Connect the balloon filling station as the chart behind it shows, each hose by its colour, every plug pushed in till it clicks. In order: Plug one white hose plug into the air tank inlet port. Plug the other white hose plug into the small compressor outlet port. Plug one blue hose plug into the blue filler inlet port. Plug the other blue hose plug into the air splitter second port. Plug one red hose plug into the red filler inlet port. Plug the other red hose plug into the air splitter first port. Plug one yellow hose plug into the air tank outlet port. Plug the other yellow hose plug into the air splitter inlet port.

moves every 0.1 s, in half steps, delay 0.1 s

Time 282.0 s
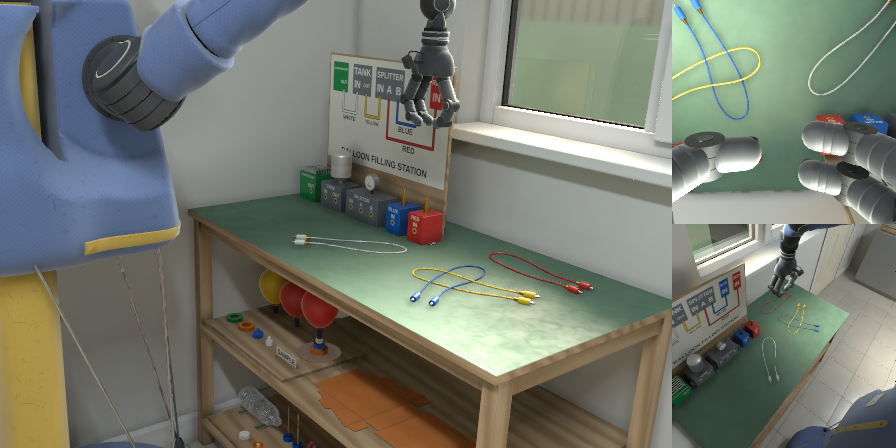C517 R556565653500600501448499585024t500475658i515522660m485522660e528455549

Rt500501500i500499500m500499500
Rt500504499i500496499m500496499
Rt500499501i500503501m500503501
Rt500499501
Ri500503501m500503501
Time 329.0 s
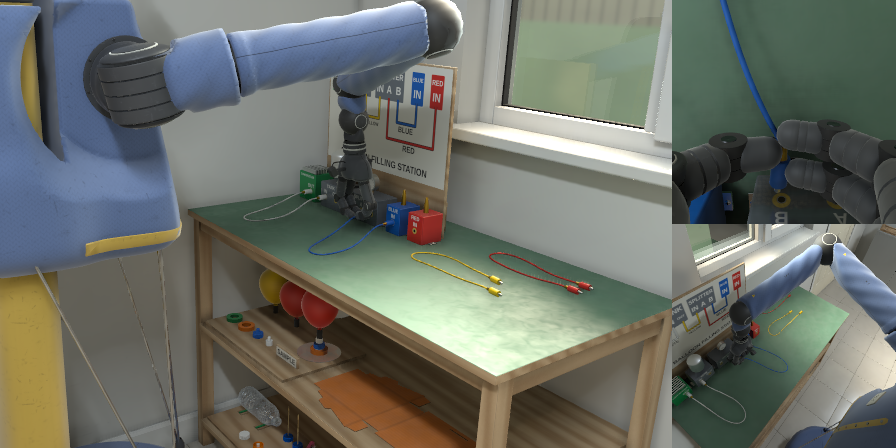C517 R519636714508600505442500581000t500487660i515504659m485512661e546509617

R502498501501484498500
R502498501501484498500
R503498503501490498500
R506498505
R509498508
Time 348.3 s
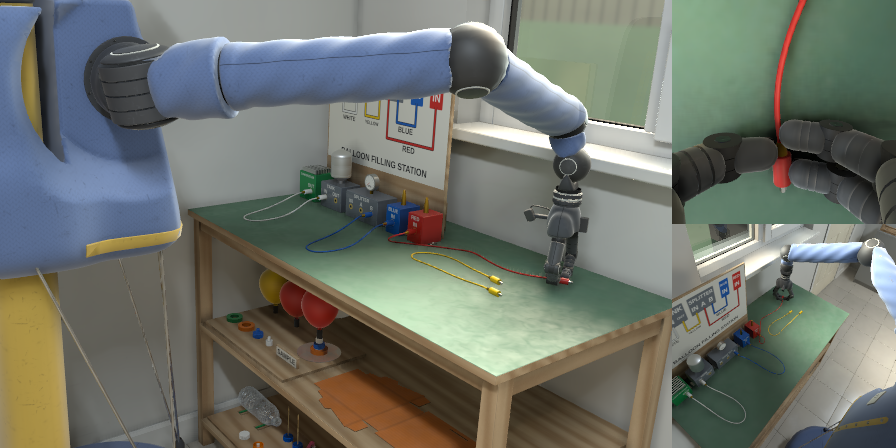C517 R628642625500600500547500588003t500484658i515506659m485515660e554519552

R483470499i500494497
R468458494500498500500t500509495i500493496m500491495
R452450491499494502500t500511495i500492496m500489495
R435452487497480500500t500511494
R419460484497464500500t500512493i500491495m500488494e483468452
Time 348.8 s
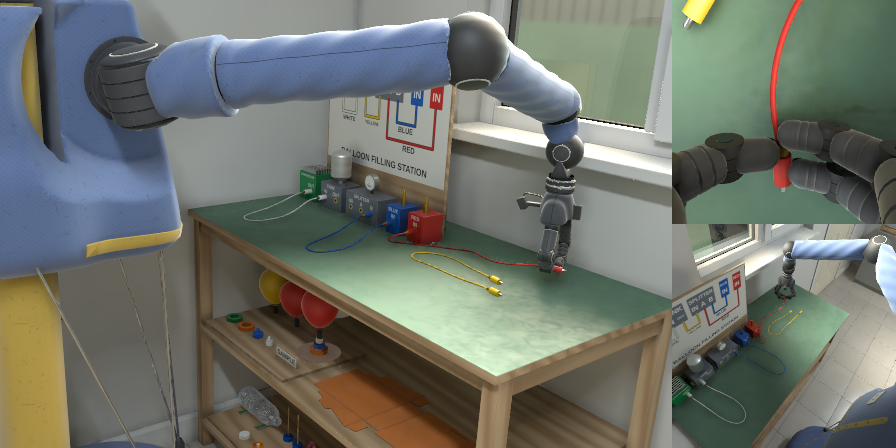C517 R618632623501600500540500591001t500486658i515505659m485514661e552513543

R402466482497450500500t500513492i500490494m500487493e480466446
R393472480497438500500t500515491i500489493m500485492e478474442
R389478476496432502500e478482442
R388478478496430502500e479484445
R388480481497434500500i500489494e478482449
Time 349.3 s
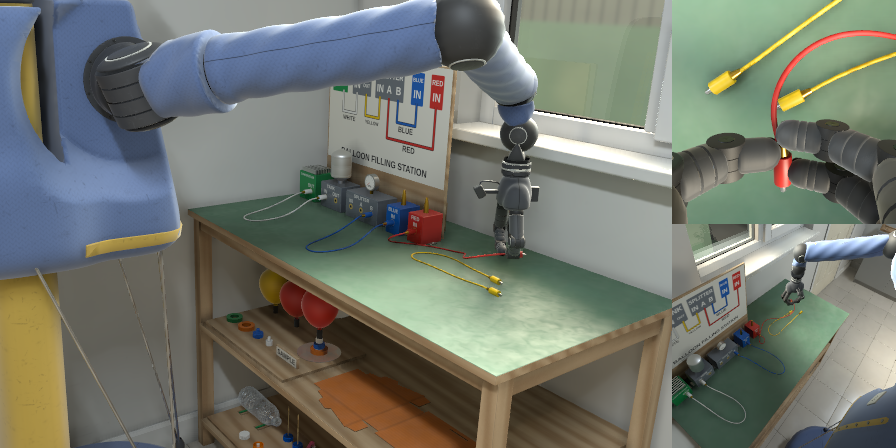C517 R592626618503600498491502600000t500486658i515504659m485514661e545505526

R388482486497436500500
R395484506497446500500
R404488529497462500500
R414496555499478502500e512486539
R420500576499490502500
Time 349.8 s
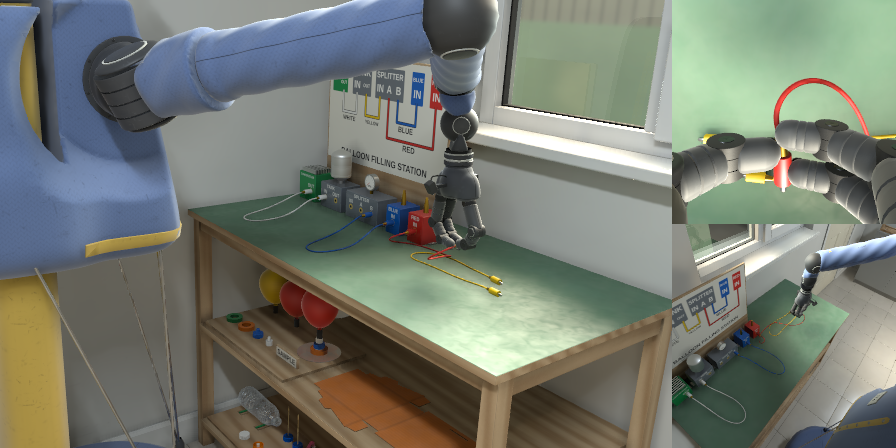C517 R565622619506600498446505584000t500486658i515503659m485514661e543501523

R420500587
R422502589500498500500e523492593
R426500587500500500500e519486595
R425500588500500500500
R422500591501500498500
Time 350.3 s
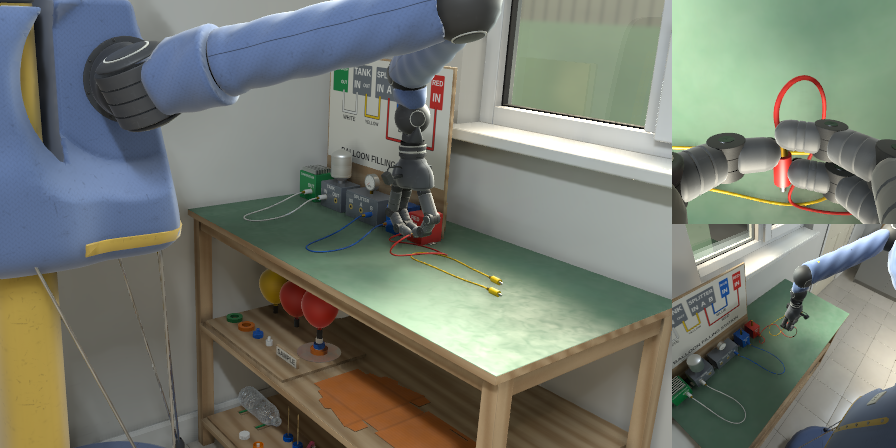C517 R542623645507600497444507583000t500486658i515503659m485514661e549497550

R423500590e510496606
R425500588500500500500e505496612
R423500590500500500500e501498613
R426502590501500498500e497502608
R428502591e492504611
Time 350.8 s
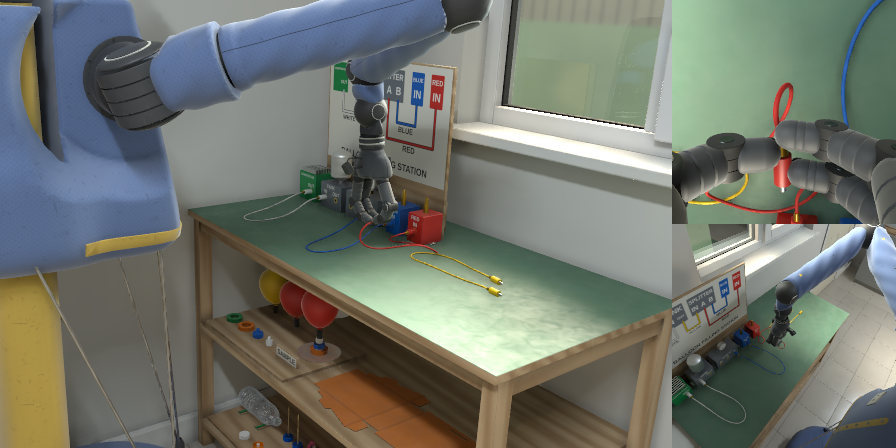C517 R522624670509600496444508583000t500486658i515503659m485514661e549494582

R434504593501500498500e486510615
R444508597500500497500e482508614
R454512600500500497500e476514614
R463514608500500497500e471514614
R470518606500500497500e457492616
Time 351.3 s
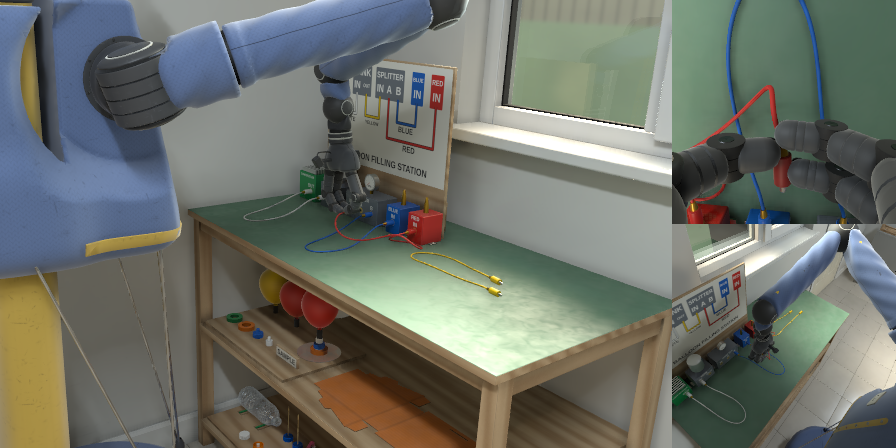C517 R508627697511599495445510583000t500486658i515503659m485514661e543496616

R478520600501500496500e450484608
R491518587501500496500e461502585
R506520573
R521520552
R530518536501498498500
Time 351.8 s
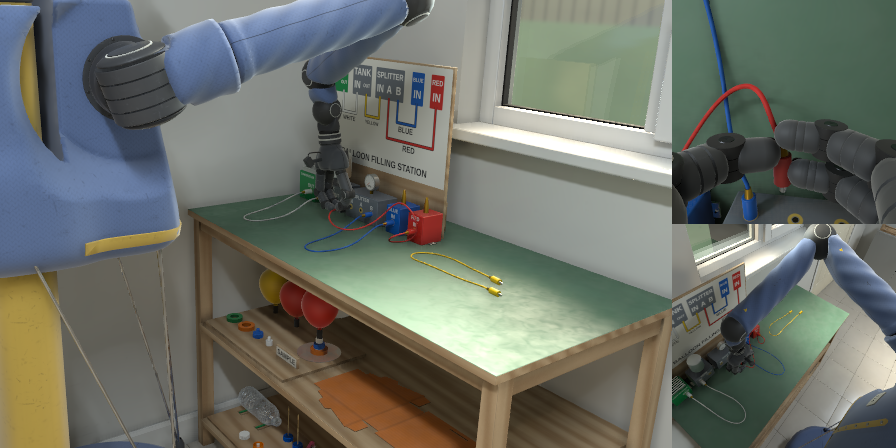C517 R508634719513599494445512583000t500486658i515503659m485514661e533497637

R527512523
R517508514501500498500
R509504508
hold
R499498502501500498500
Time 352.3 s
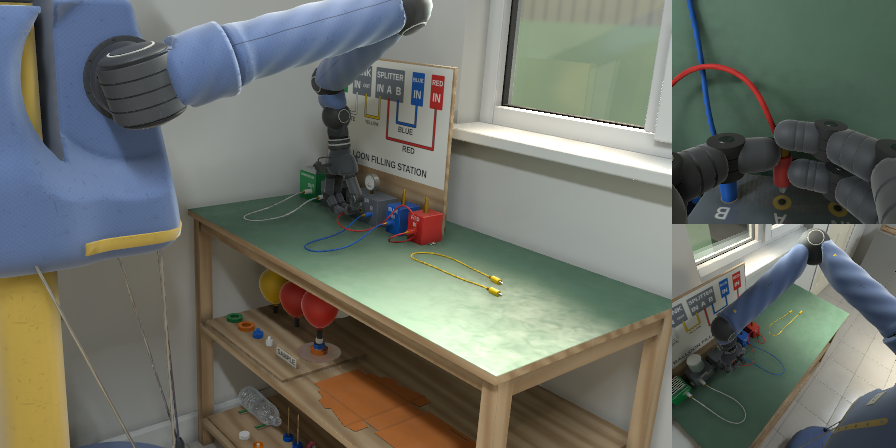C517 R513636723514599494445512582000t500486658i515503659m485514661e533500639

hold
hold
R502496501497500503500
R503496503494500508500
R505496504492500509500
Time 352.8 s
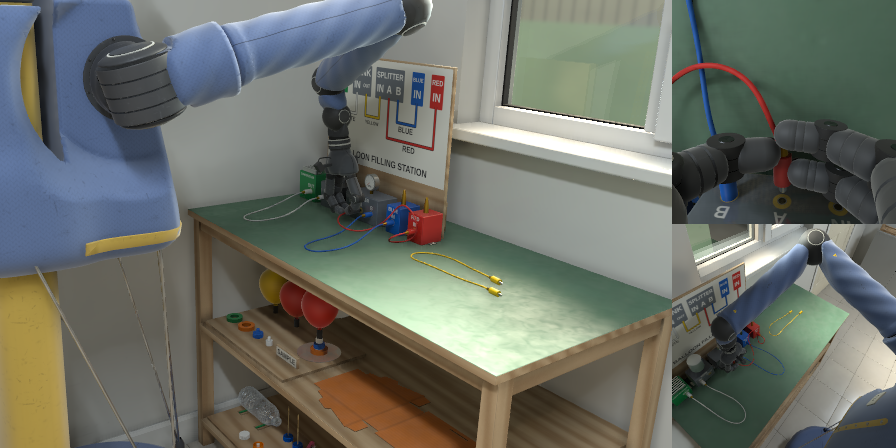C517 R513636723511599492444512582000t500486659i515503659m485514661e533500640

R505496504492502509500
R506496505494502508500
R506498508
R506498508
R511498509e495500509
